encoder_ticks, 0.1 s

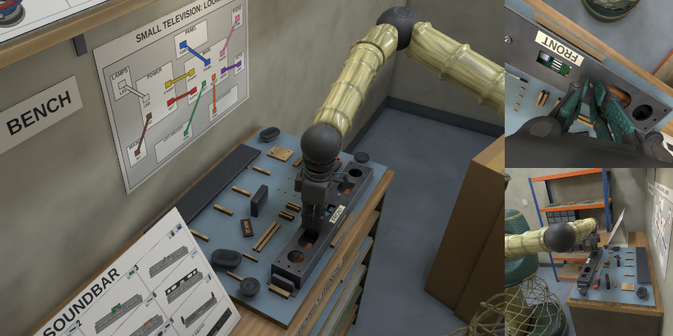R joints 107 41 72 117 99 78 -98, 637 -92 88, 0 0 -100, 14 99 0, 15. Torso joints 571. Base. Camera 631 727 897, 15 -77 -62, -98 -18 -1
3269,2510,2866,3383,3174,2939,929,15,571,0,0,2048

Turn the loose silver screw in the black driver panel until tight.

3255,2508,2885,3382,3168,2952,634,15,570,0,0,2048
